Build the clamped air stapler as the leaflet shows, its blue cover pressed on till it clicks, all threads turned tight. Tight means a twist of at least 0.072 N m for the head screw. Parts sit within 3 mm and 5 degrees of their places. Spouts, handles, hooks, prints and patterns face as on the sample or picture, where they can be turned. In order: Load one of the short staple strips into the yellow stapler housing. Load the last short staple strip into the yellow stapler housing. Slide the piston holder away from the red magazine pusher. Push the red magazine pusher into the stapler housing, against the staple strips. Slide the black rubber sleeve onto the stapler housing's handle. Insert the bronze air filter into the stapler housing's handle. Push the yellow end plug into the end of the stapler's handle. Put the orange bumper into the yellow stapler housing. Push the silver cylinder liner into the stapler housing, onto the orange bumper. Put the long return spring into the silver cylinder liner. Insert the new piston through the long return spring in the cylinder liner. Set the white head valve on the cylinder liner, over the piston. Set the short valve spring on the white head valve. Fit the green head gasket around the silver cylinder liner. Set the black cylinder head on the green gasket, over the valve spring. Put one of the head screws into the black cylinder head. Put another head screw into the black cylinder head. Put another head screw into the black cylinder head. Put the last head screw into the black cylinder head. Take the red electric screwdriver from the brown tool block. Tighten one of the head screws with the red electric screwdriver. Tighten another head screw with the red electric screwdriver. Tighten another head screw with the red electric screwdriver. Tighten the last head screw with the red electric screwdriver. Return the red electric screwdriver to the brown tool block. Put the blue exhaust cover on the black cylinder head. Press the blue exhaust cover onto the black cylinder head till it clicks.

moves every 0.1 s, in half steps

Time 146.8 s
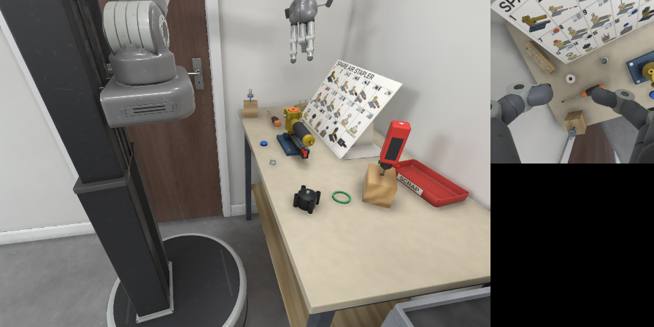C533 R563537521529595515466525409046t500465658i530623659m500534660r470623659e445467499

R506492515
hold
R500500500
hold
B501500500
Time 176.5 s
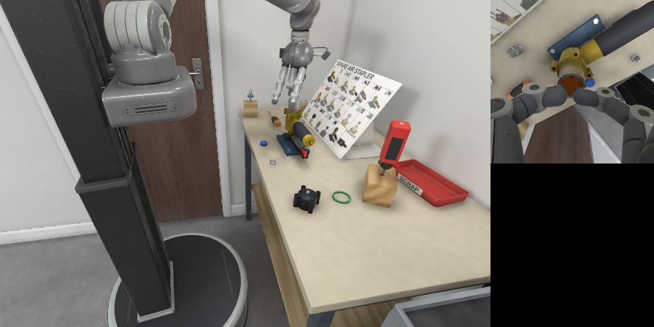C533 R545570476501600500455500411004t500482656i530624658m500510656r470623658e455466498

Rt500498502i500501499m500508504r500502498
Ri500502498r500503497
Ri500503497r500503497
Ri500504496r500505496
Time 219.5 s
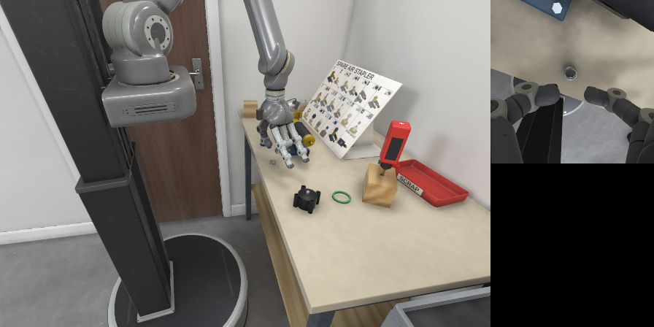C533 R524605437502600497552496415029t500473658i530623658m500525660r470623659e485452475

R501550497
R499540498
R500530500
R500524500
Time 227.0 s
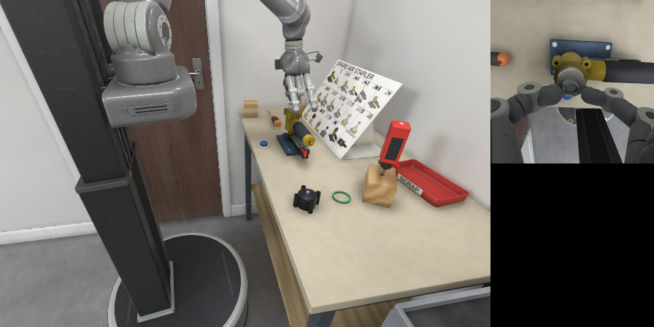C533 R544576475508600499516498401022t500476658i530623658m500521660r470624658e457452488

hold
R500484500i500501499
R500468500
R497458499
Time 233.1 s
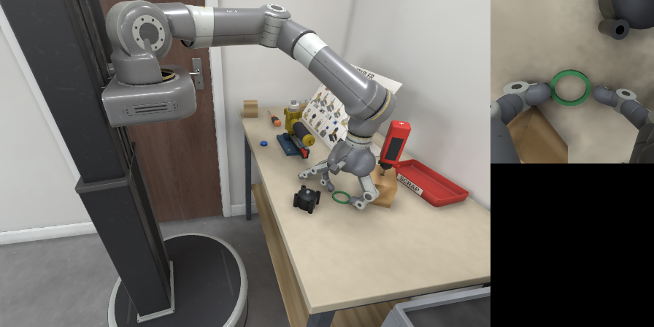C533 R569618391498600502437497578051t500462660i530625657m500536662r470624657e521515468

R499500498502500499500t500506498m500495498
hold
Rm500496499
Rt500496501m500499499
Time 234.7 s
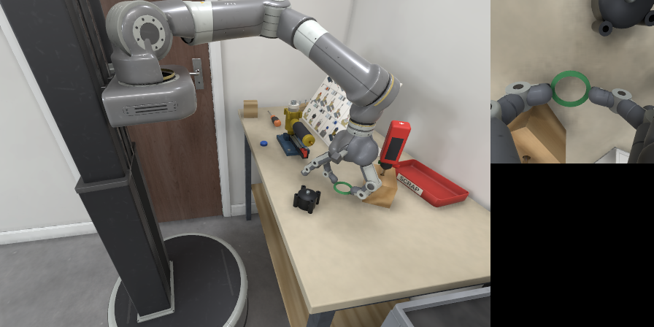C533 R569608392499600503435497576043t500464659i530611668m500530660r470611667e521509469

R479438523499472496500
R475440534499466496500
R474446543499464498500e462448534
R477454550500462500500e455452539
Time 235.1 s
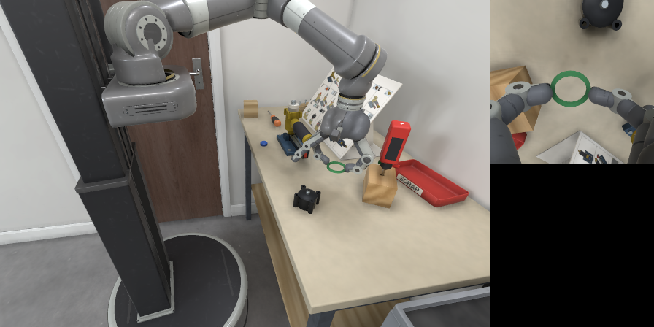C533 R563596400501600502417500556043t500464658i530611668m500530660r470611668e513496476

R480458558500462500500e453454538
R481460559500464500500
R481464561500464500500
R482468563500462500500
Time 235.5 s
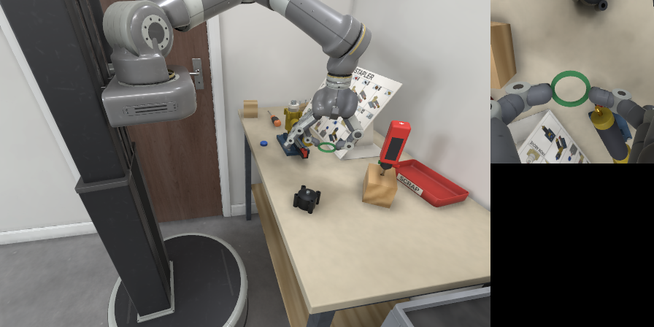C533 R559587413501600502405501530043t500464658i530611668m500530660r470611668e502486484

R484468567498462501500
R484468567498464501500
R484470567500464500500
R484472567500464500500
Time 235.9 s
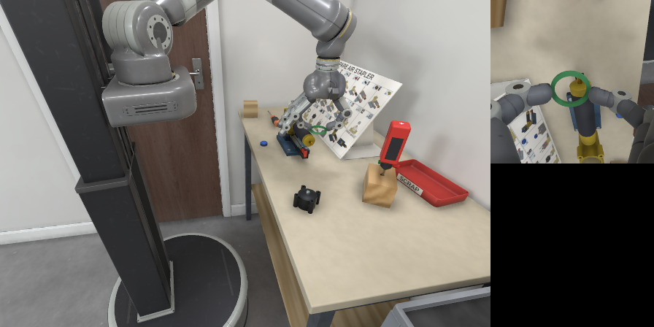C533 R555581428501600501400501502043t500464658i530611668m500530660r470611668e489477490

R486474568498464501500
R487476570499462503500
R486476568501462502500
R485476566501464502500
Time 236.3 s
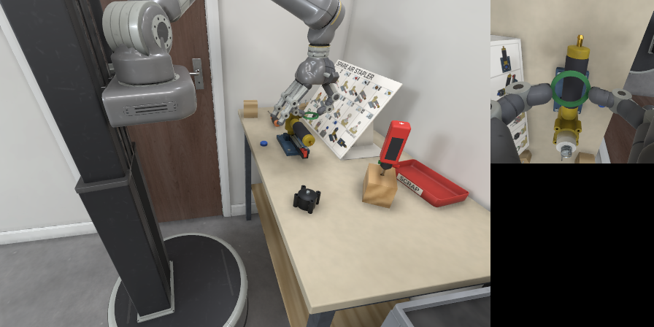C533 R552575443500600501404501474043t500464658i530610668m500530660r470611668e477470493

R485476566500464500500
R487478565500464500500
R488482563499464503500e459484506
R488484561499462503500e463486504
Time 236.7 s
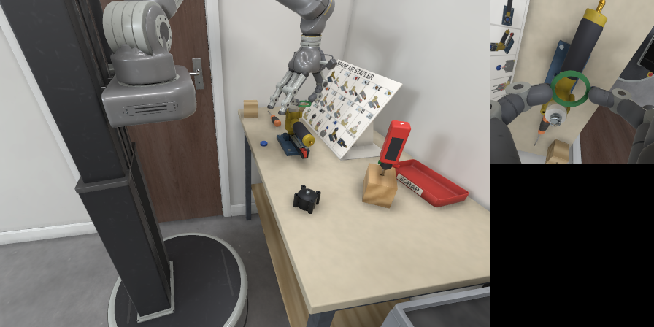C533 R549571457500600500415499448043t500464658i530610668m500530660r470611668e466465495

R488486561501462502500
R488488556501464502500
R490492551501464502500
R493498546500464500500
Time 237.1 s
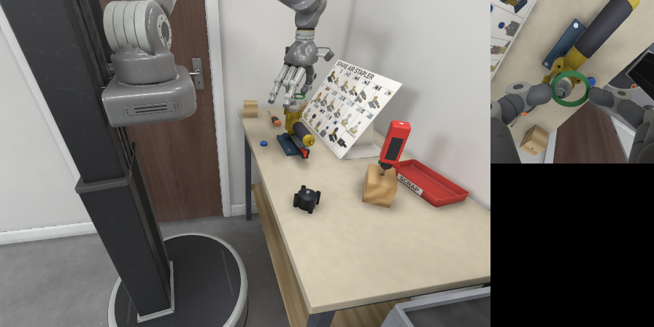C533 R546568469499600499433499426043t500464658i530610668m500530660r470611668e460461494

R492502540500464500500
R493514531501470502500
R497526519501478502500
R499534507500488500500
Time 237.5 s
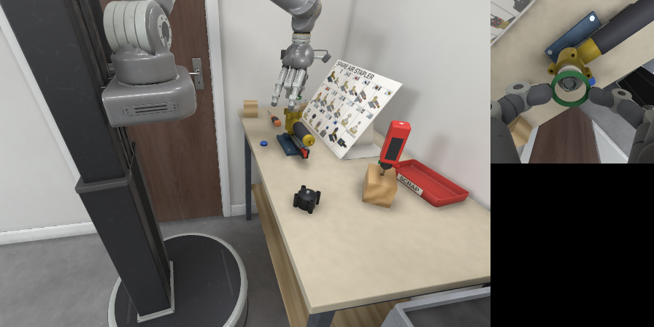C533 R545572475498600499450498413043t500464658i530610668m500530660r470611668e459461494

R501532502
R499518498
hold
hold
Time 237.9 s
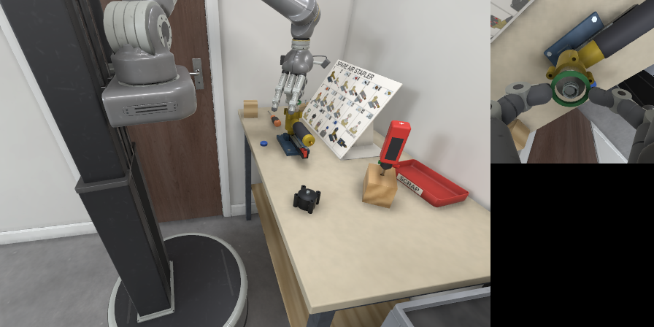C533 R545576475499600499450498413043t500464658i530610668m500530660r470611668e460463495

hold
R500504500
R500508500497500499500
R500510500
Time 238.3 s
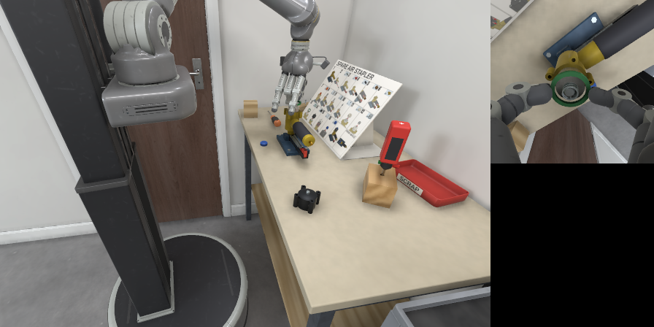C533 R545577475499600498450498413043t500464658i530610668m500530660r470611668e460463495

R498510501497500497500
R500512500
R500512500
R502512499
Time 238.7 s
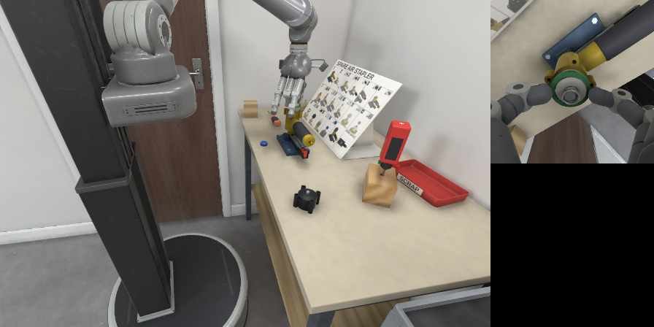C533 R545580475500600497450497413043t500464658i530610668m500530660r470611668e459465497

R501512497
R500510500
R498510501
R500510500
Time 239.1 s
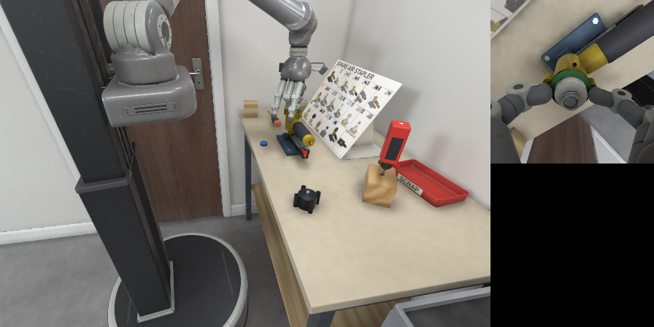C533 R545582475500600497450497413043t500464658i530610668m500530660r470611668e460467497

R500510500
R500506500
hold
hold
Rm500499500
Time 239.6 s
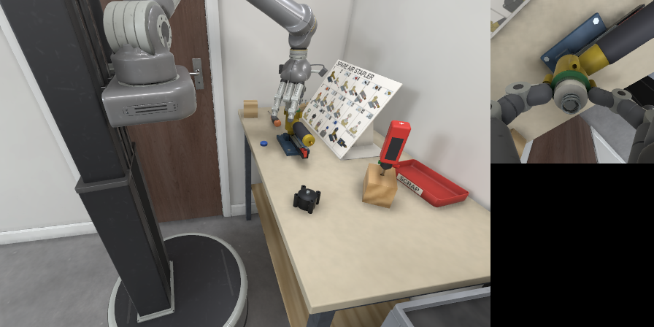C533 R545583475500600497450497413043t500464658i530610668m500530660r470611668e460467498

R500500500t500501500m500499500
Rt500499501m500502500
Rt500498504m500503500
Rt500499502i500502499m500504500r500502499
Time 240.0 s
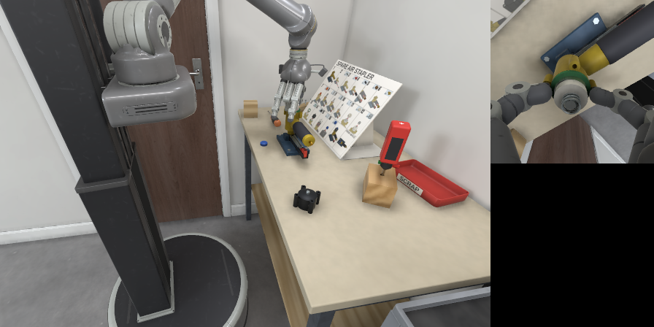C533 R545583475500600497450497413046t500463660i530611668m500532660r470611668e460467498

Rt500500499i500508495m500504502r500508495
Ri500509494r500508494
Rt500500499i500508494r500508494
Ri500505495r500506495
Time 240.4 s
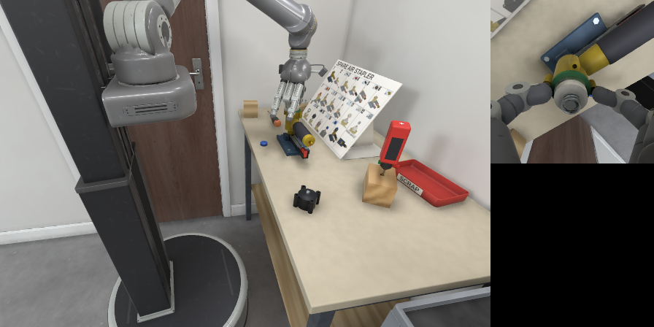C533 R545583475500600497450497413049t500463659i530620661m500535662r470621661e460467498

Ri500504496r500505496
Ri500504496
Ri500505496r500502498
hold
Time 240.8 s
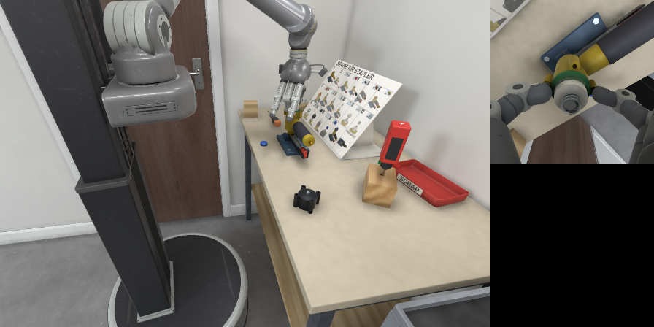C533 R545583475500600497450497413049t500463659i530620661m500535662r470623658e460467498

R500492500i500505496
R500478500i500502498r500503497
R499466498
R499458498i500501499
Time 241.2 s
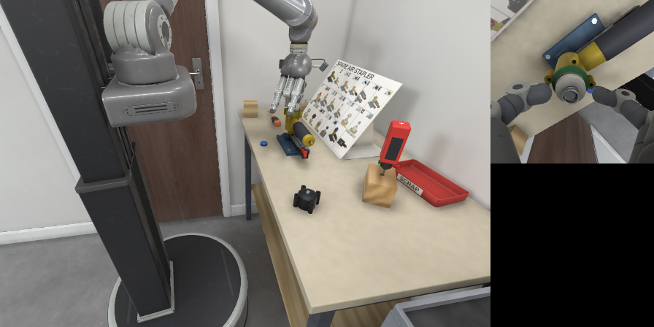C533 R545578475500600497450497413049t500463659i530623659m500535662r470622659e459465497

R500450496500498500500t500508498m500492498r500502498
R501438491501496502500t500511498i500502498m500489498e486468482
R499448466501492502500m500490499
R497476428503486501500r500503497
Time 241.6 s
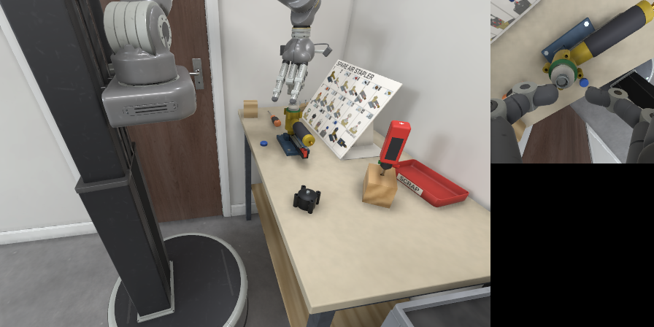C533 R545567470500600497455498411030t500472658i530622659m500525660r470621660e457458492

R498504402503484501500t500504500m500495500
R499518395500484500500m500495500
R498524397500484500500t500502500
R494528399500486500500t500503500
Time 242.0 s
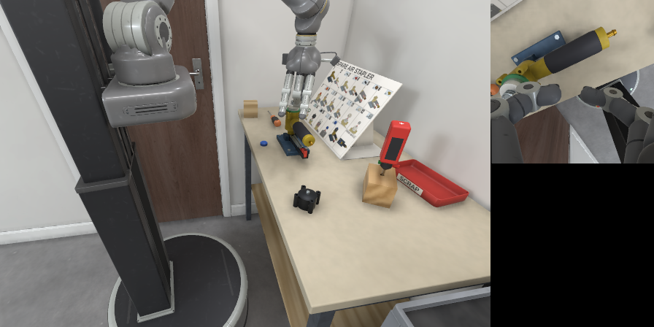C533 R544571447500600499466499406022t500475658i530622660m500520660r470621661e466451484

R495530396500488500500t500499500
R496530398500490500500t500501499i500501499m500497499r500502498
R497532400500490500500t500503500i500503497m500499500r500504496
R497532400500488500500t500502499i500502498m500498499r500503497
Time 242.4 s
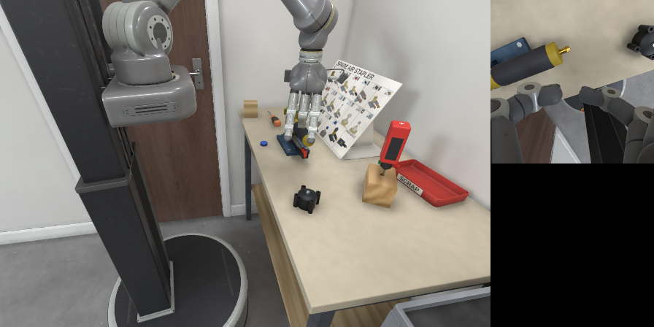C533 R544578425500600500475500403019t500477658i530621660m500518660r470620661e480448474

R497532400500488500500t500502500i500505496m500501500e568506456
R497532400500490500500r500503497
R497534400500490500500r500503497
R497534400499490498500t500501500i500501499r500503497
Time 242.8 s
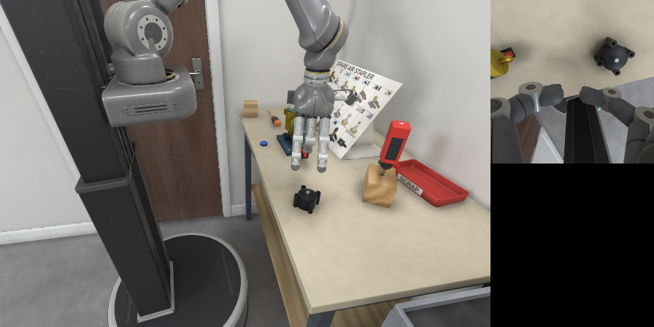C533 R543586403500600500483500401018t500477658i530625657m500519660r470618663e496450462

R496530405499490498500r500506494
R497526417500492500500
R498522436498494501500
R499516453497496499500
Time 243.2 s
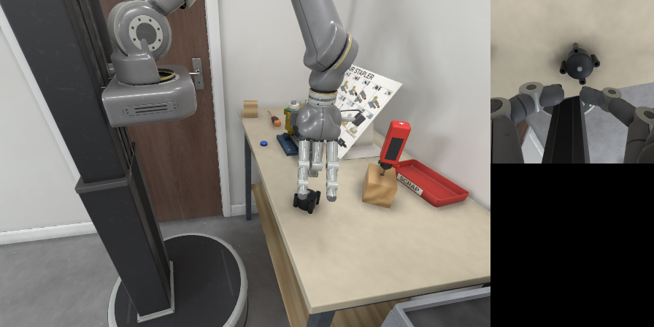C533 R542591386499600500489500401018t500478658i530625657m500519660r470619662e508453449

R500508472499496498500
hold
hold
R499500503
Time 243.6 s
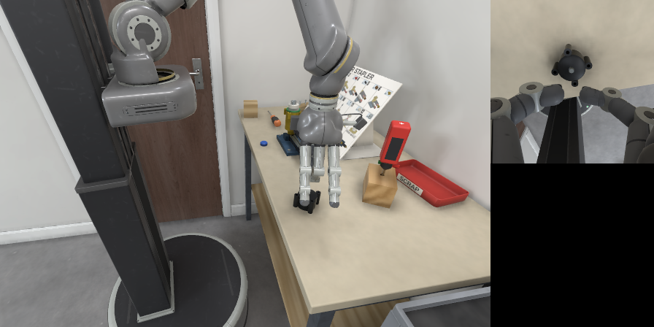C533 R542592384500600500491500400018t500478658i530625657m500519660r470619662e510453446

hold
R500510500
R500526500
R500542500500502500500
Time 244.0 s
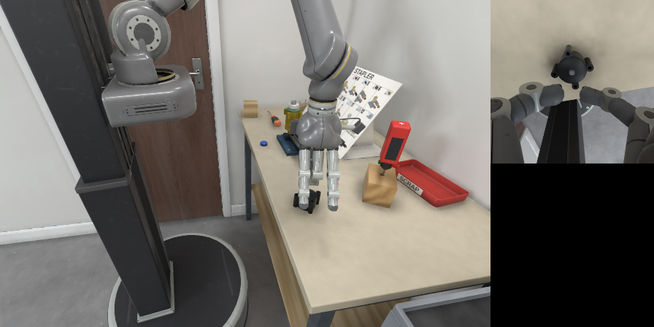C533 R542596384500600500490500400018t500478658i530625657m500519660r470619662e511455446

R499552498
R499548498e525536499
R499536498e518528502
R501526502e513518499
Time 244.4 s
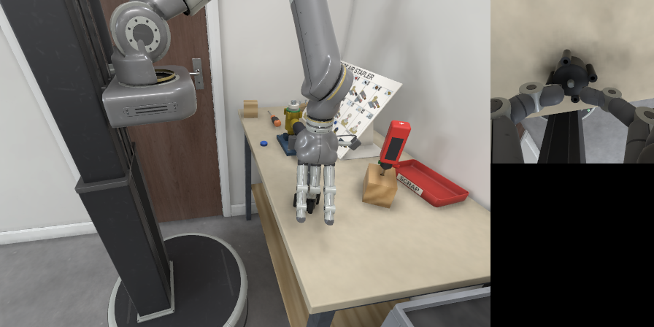C533 R542605384500600500490500401018t500478658i530625657m500519660r470619662e517462445

R501522502e512514497
R500516500e507510497
R500508500e504504499
hold
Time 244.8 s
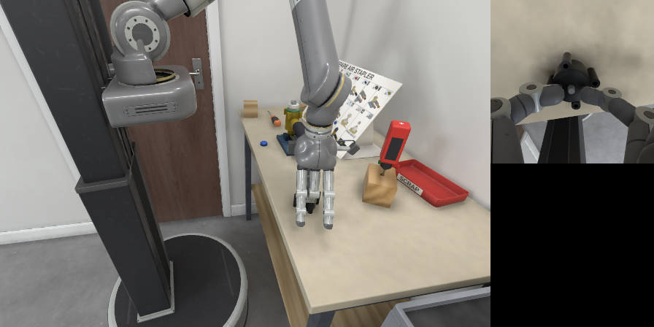C533 R542608384500600500490500401018t500478658i530625657m500519660r470619662e518465444

hold
hold
Rt500505500m500495500
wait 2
Rt500504500m500495500
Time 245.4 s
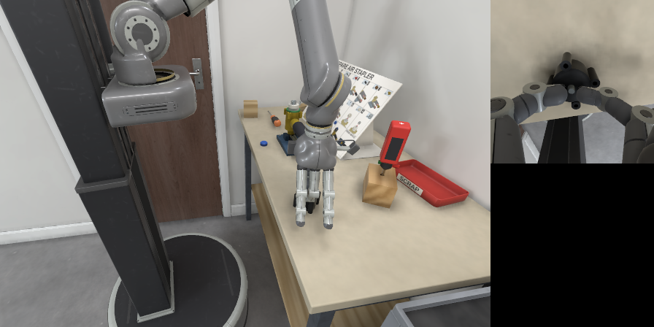C533 R542608384500600500490500401009t500482658i530625657m500515660r470619662e519465444

Rt500503500m500495500
Rt500504500
Rt500504500m500495500
Rt500501500m500501500
Rt500502498i500498502m500495497r500505496
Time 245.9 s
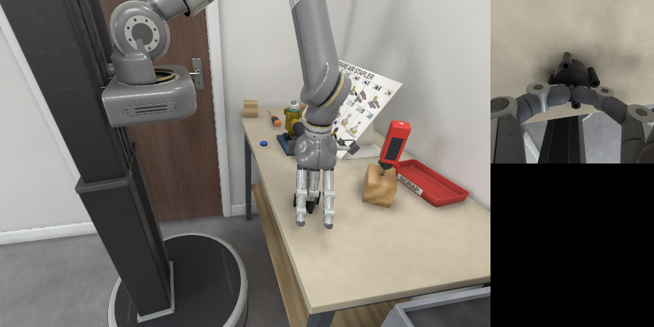C533 R542608384500600500490500401003t500485659i530625657m500511661r470619662e518465444

Rt500505496i500494505m500490494r500501499
Rt500507495i500493506m500486492r500496503
Ri500493506r500492506
Rt500508495i500492506m500486492r500494505
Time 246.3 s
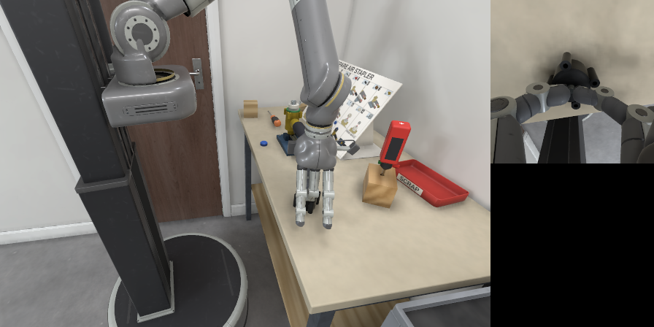C533 R542608384500600500490500401003t500485658i530619662m500511660r470613667e519465444

R500494500i500492506r500497502
R500482500i500492506r500499501
R500468500i500492505
R498454501r500497502
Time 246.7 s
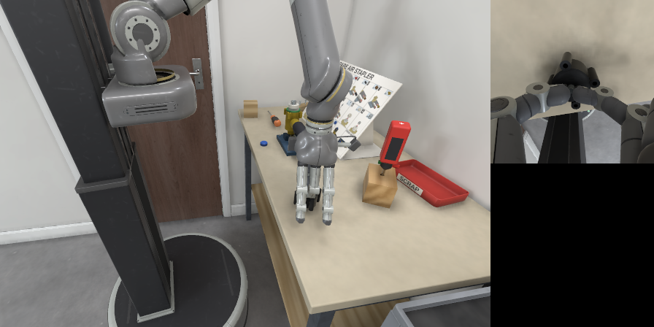C533 R542606384500600500490500401002t500485658i530611668m500511660r470609669e517462445

R501438513498494501500
R501426536498486501500i500496502r500499501
R500424560500480500500i500495503r500499500
R502430577501478502500
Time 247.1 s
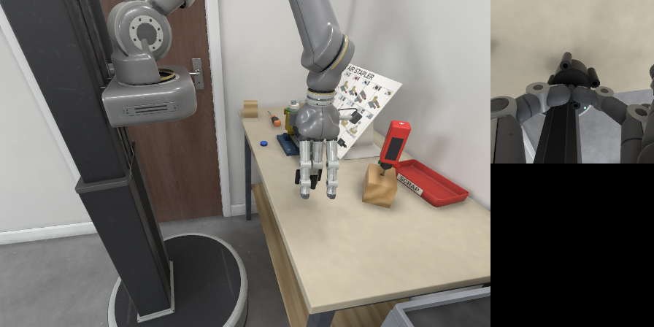C533 R543589391501600500499500400002t500485658i530603673m500511660r470607671e505451450

R504438587501478502500i500496502r500501499
R505444593501478502500
R502448596501478502500
R504452595500478500500i500498501e428478540
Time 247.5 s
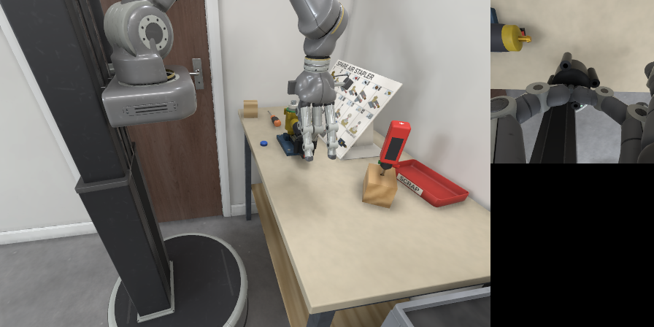C533 R543578408500600500513500401002t500485658i530599675m500511660r470603674e487442459

R504456597500480500500e432482536
R503458600501480502500e438484527
R504460602501480502500
R505464599500480500500
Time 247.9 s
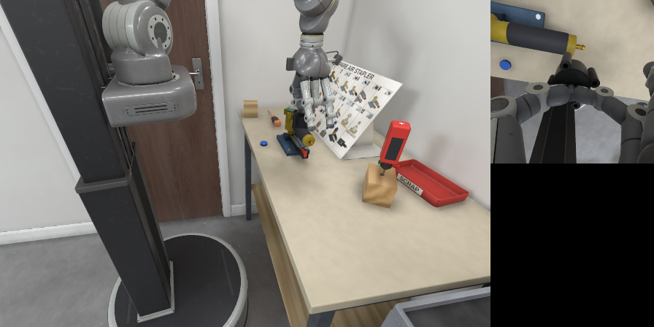C533 R544567433500600499531499405002t500485658i530597676m500511660r470603673e473438466

R504466602502480499500
R502466603503480501500
R505470604501478502500
R505476604501476502500
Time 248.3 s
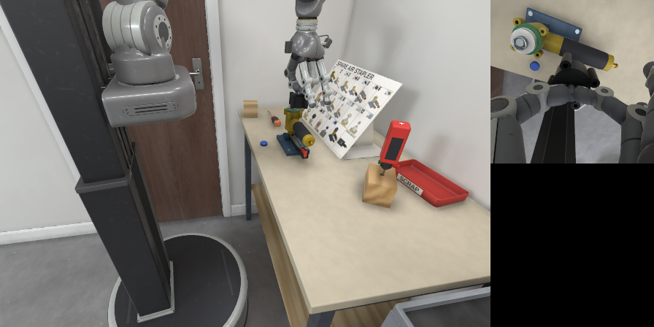C533 R545560455500600499545499411002t500485658i530597676m500511660r470603673e463437470

R503484600503474501500
R502496585502474499500e488512520
R502510559502478499500
R502522532500488500500
